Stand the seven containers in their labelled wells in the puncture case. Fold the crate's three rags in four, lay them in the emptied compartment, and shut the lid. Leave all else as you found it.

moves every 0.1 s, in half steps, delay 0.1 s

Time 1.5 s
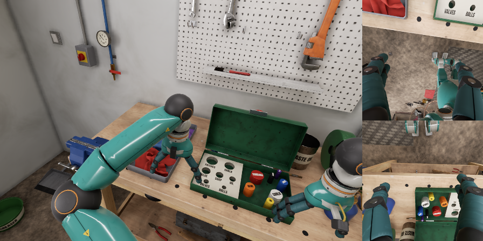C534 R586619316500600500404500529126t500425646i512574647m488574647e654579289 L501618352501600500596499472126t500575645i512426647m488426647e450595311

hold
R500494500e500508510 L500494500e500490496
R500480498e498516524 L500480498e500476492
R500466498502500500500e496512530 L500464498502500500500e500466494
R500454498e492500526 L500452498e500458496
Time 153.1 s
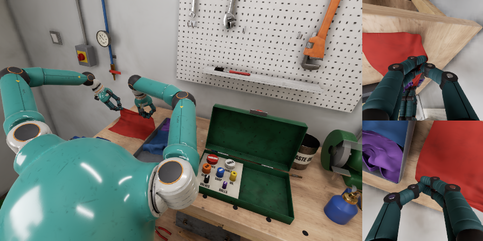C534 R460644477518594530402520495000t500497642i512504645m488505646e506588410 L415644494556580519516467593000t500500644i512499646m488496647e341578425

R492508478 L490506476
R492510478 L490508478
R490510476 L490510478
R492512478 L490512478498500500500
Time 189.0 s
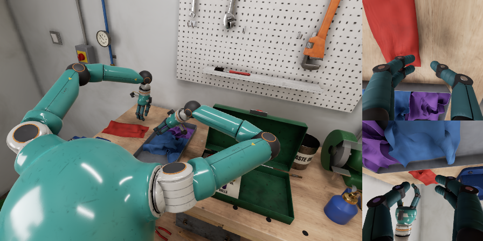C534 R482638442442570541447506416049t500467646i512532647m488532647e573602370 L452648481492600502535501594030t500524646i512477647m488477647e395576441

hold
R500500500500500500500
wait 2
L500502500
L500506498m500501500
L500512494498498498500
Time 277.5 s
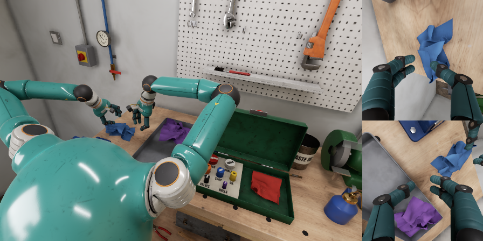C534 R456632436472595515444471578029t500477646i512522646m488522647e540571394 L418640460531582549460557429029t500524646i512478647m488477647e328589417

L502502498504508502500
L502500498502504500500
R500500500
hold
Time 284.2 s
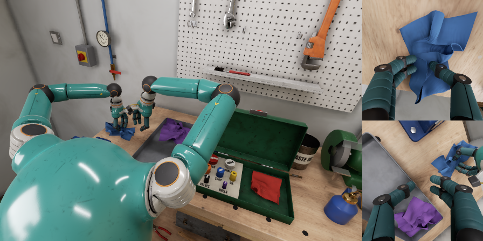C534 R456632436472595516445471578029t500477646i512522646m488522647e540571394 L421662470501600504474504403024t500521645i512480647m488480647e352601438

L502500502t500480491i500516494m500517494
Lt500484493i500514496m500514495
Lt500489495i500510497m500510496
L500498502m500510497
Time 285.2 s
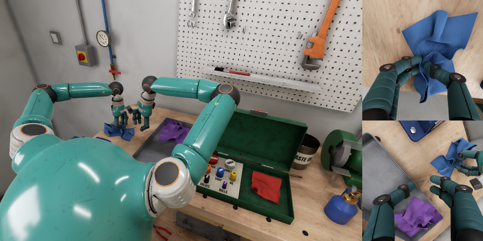C534 R456632436472595516445471578029t500477646i512522646m488522647e540571394 L421661471500600499474499403000t500508642i512491644m488490645e354601439

L502500502
hold
Lm500513495
Li500512495
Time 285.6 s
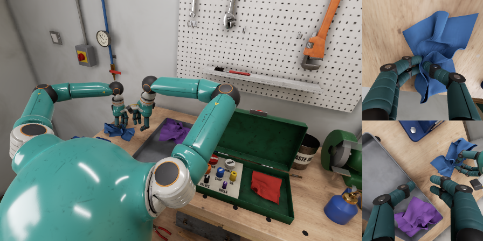C534 R456632436472595516445471578029t500477646i512522646m488522647e540571394 L422661471500600499474499403000t500508642i512491644m488491645e355601439

Lt500486493
Lm500513494
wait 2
R498502502 L498500500
R496504502498500498500 L498498500498500496500
R492508504498502496500 L498494502498500492500
R488510508498502496500 L496490502500500488500
R484514512496504494500 L494486502500502482500
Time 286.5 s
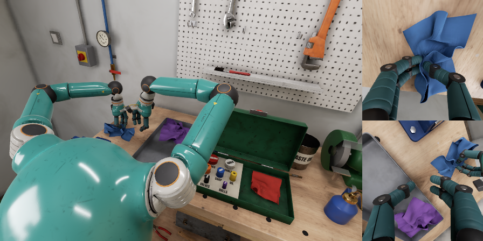C534 R455633436474595515445473579029t500477646i512522646m488522647e538571395 L421660471503600499474499403000t500508642i512491645m488491645e353601438

R478518514494504492500 L490482502498502478500
R474520516494504490500 L488482502498502478500
R472524518492506488500 L486486500498500478500
R472524518492506488500 L484488500498500478500
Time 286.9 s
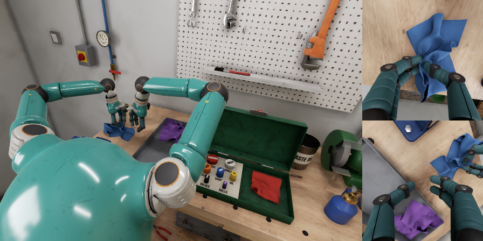C534 R451637439480597512445479581029t500477646i512522646m488522647e530573399 L420657472518598498473503404000t500508642i512491645m488491645e346600434

R472524518492506488500 L482490500498502478500
R474524520492506488500 L482492500500502480500
R474524520494506488500 L484494500500500482500
R474524520494506490500 L484494500498500482500
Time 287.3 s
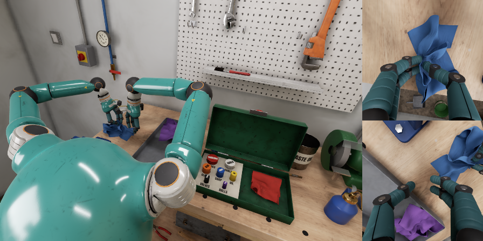C534 R445642443489599506448490585029t500477646i512522646m488522647e517575405 L417654472533594497473506404000t500508642i512491645m488491645e337600429

R476522518494504490500 L484494500498502482500
R480518514494504492500 L486496500500500486500
R484514512496504494500 L488496500500500490500
R490508508498502496500e472500502 L492496500500500494500
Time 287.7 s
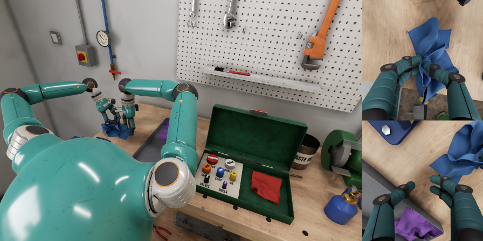C534 R440647447497600501450498587029t500477646i512522646m488522647e506579408 L413653472545589496473509404000t500508642i512491645m488491645e332600424

R494506504 L496498500498500496500
R496502502500500498500
hold
hold
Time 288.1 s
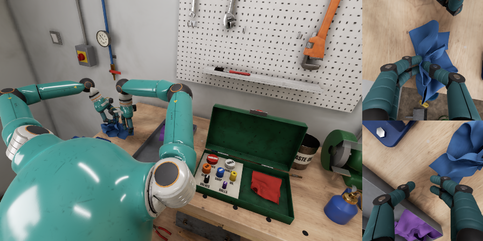C534 R439648448499600500451500587029t500477646i512522646m488522647e501579408 L412652471548588495474509404000t500508642i512491645m488491645e331600423

hold
R498502502 L500500500
R494504504i500499500
R490506504
R484510506502500502500
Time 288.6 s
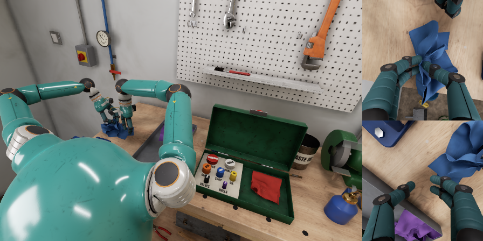C534 R438649449500600500451500587028t500477646i512522646m488522647e501580408 L412652471548588495473509404000t500508642i512491645m488491645e331600423

R480514508
R476514510504500502500t500502499m500499500
R474516512t500501500
R474518510504500502500
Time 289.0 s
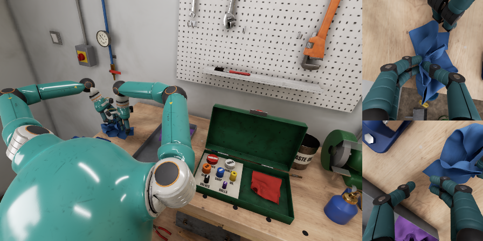C534 R433652451498600502451498587027t500477645i512522646m488522647e497582409 L412652471548588495473509404000t500508642i512491645m488491645e331600423

R478522508
R482522508
R490522506
R496522502
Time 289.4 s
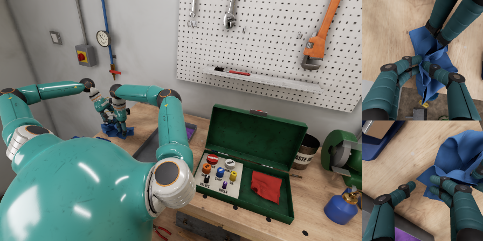C534 R428656453498600503451496587027t500478646i512522646m488521647e492586410 L412652471548588495473509404000t500508642i512491645m488491645e331600423

R498516500
R500508500
R500504500
hold
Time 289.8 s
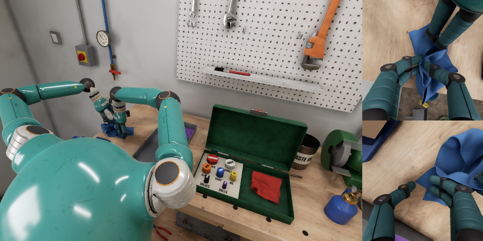C534 R428659453497600503451496587027t500478646i512522646m488521647e491588410 L412652471548588495473509404000t500508642i512491645m488491645e331600423

hold
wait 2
R500504500
R500506500
R500508500
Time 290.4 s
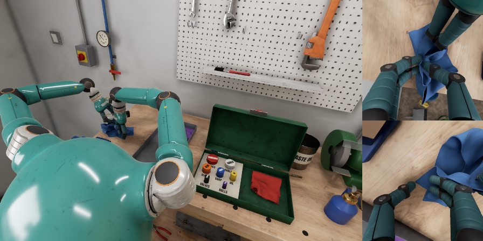C534 R428660453497600503451496587027t500478646i512522646m488521647e491588410 L412652471548588495473509404000t500508642i512491645m488491645e331600423

R500508500
R500510500
R500510500
R500508500
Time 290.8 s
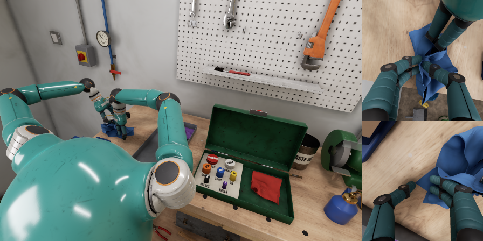C534 R428662453497600503451496587027t500478646i512522646m488521647e491590410 L412652471548588495473509404000t500508642i512491645m488491645e331600423

R500508500
R500508500
R500500500
hold
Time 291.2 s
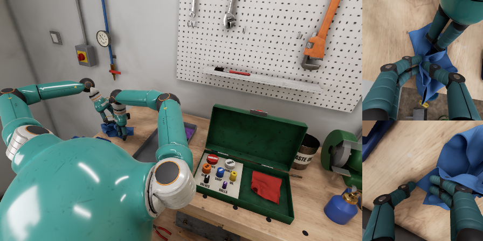C534 R428663453498600503451496587026t500478646i512522646m488521646e491590410 L412652471548588495473509404000t500508642i512491645m488491645e331600423

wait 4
Rm500501500
R500502500
R500504500
R500506500
R500508500t500502499i500498500m500499500
Rt500504499m500498500
R500506500t500511496i500493498m500493498
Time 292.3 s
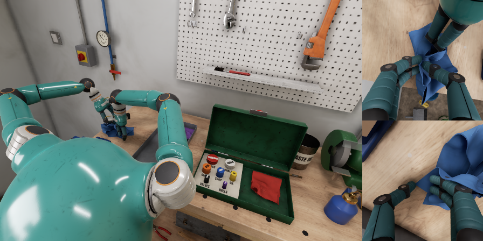C534 R428663453498600503451496587026t500478645i512521646m488521646e491590410 L412652471548588495473509404000t500508642i512491645m488491645e331600423

Rt500518493i500487496m500487496
R500504498500500500500t500518492i500485495m500485495
R500504500t500513495
Rt500505500i500495499m500494499
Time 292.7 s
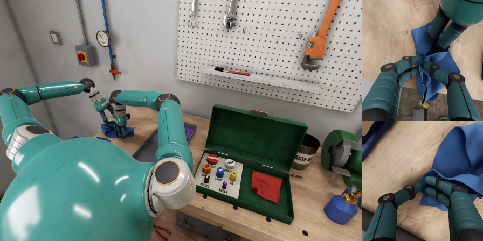C534 R428664453497600503451496587000t500494639i512510643m488510643e491591410 L412653471548588495473509404000t500508642i512491645m488491645e331600423

R500504500t500497503i500500501m500500501
R500506498t500494504i500503502m500502502
Rt500494504i500503502m500503502
Rt500494504i500504503m500504503
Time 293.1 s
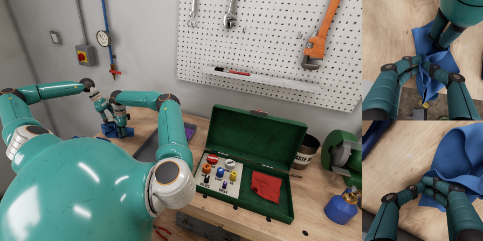C534 R428664453497600504451496587000t500496640i512507643m488507642e491591410 L412652471548588495473509404000t500508642i512491645m488491645e331600423

R500506500t500495503m500504503
Ri500504502
Rt500495502m500504502
Rt500493503i500505502m500506503
R500506500t500491503i500506502m500507503
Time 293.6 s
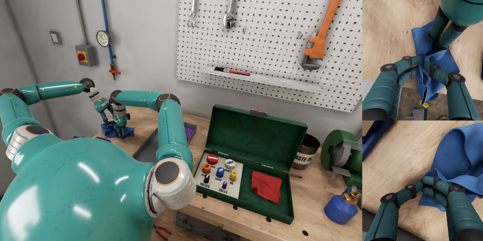C534 R428663453497600504451496587000t500492643i512509645m488508644e491591410 L412652471548588495473509404000t500508642i512491645m488491645e331600423

Rt500491503i500507502m500507503
Rt500491503i500506502m500507503
R500506500i500504501m500505502
Ri500502501m500505502
Rt500498502i500500501m500502502
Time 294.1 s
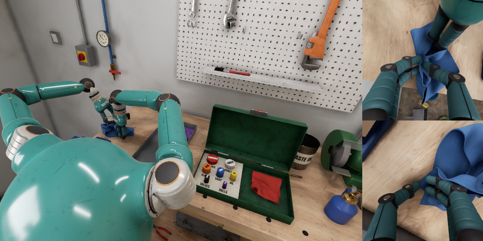C534 R428663453497600504451496587010t500487645i512514646m488513646e491591410 L412653471548588495473509404000t500508642i512491645m488491645e331600423

R500506498t500503499i500496499m500498500
Rt500512495i500490496m500491497
R500506500t500519491i500484494m500485494
Ri500487495
Rt500510495i500491496m500490496
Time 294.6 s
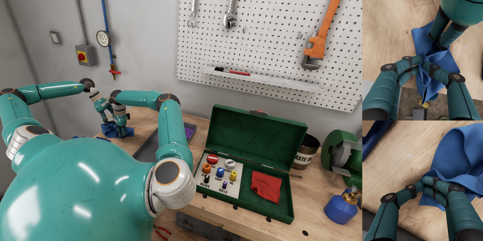C534 R428663453497600503451496587000t500496641i512506643m488506644e491591410 L412653471548588495473509404000t500508642i512491645m488491645e331600423

R500504500t500507497i500494497m500492497
Rt500504499i500495499m500495499
R500504500t500502500i500497500m500496500
R500506498t500501501i500498500m500498500
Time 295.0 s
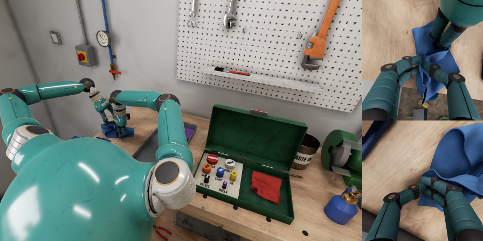C534 R428664453497600504451496587000t500499640i512504644m488503643e491591410 L412652471548588495473509404000t500508642i512491645m488491645e331600423

Rt500499501i500499500m500500501
Rt500497502i500501501m500501501
R502506500t500498502
Rt500504499i500496498m500496499
Rt500511494i500490495m500491496
Rt500512493i500488494m500489495
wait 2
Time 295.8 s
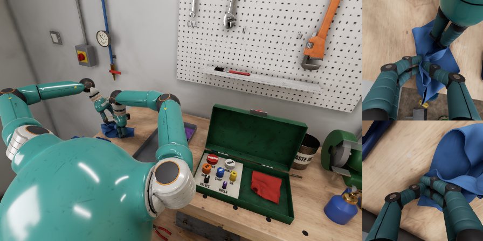C534 R428664453497600504451496587000t500500641i512503644m488502643e491591410 L412653471548588495473509404000t500508642i512491645m488491645e331600423

Ri500490495
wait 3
R502500498
R504496498
R504488496
R506480496
R508478496
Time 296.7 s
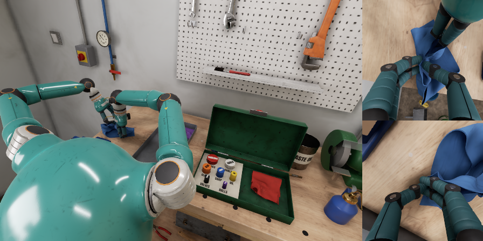C534 R429663452497600503451496587000t500501641i512502644m488501643e492590410 L412653471548588495473509404000t500508642i512491645m488491645e331600423

R508478494
R504484496
R502492498
hold
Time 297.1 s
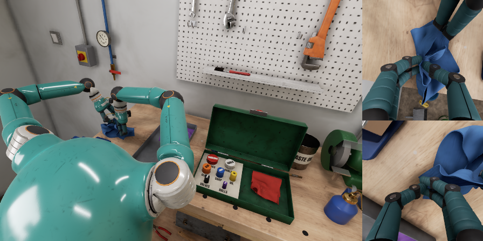C534 R430658451497600504451496587000t500501641i512502644m488501643e494587410 L412652471548588495473509404000t500508642i512491645m488491645e331600423

hold
R500500500500496500500t500508496i500491496m500493497 L500500500
R500498502500492500500t500505498i500495498m500496499
R500498502500484500500t500500499i500498499m500499500
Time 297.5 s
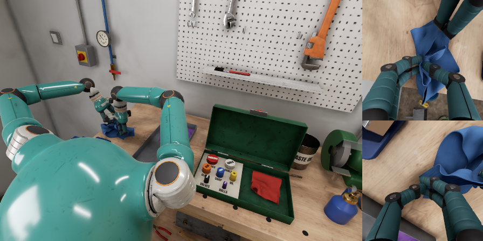C534 R430658451497600503450496587000t500501641i512502644m488501643e495587410 L412652471548588495473509404000t500508642i512491645m488491645e331600423

R500498502500476500500t500492502i500505501m500506502
R500496504500474500500t500485503i500511502m500512502
R500494504500472498500t500486504i500510503m500512503
R498496504500470498500t500487503i500510502m500512502
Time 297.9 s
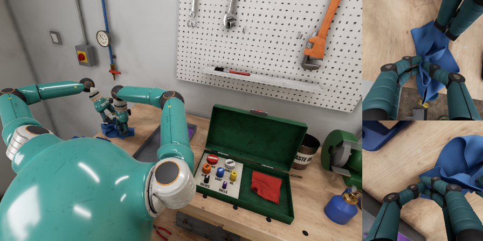C534 R430657452497600503437496578000t500495642i512507645m488505645e495588410 L412652471548588495473509404000t500508642i512491645m488491645e331600423

R498498504500470500500t500493501i500506501m500507501
R500498504500472500500t500495500i500505500m500506500
R500498504500472500500t500496500i500504500m500505500
R498502504500470500500m500503500
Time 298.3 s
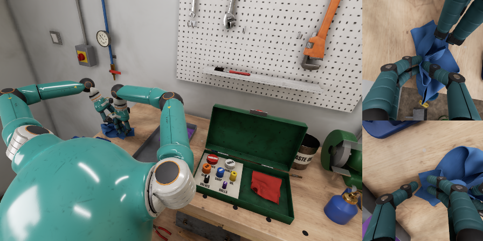C534 R430656453497600502421496562017t500482645i512516647m488517647e494589410 L412652471548588495473509404000t500508642i512491645m488491645e331600423

R498508506500470498500t500497501i500503500m500503500e490506500
R498512506500472498500e490506500
R498514506500476500500e494508500
R498512504500482500500
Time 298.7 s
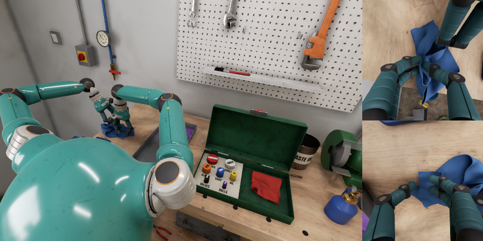C534 R430657454498600501410497543024t500479645i512520647m488521647e492591411 L412652471548588495473509404000t500508642i512491645m488491645e331600423

R498508502500490500500
R498504500500496500500
hold
hold
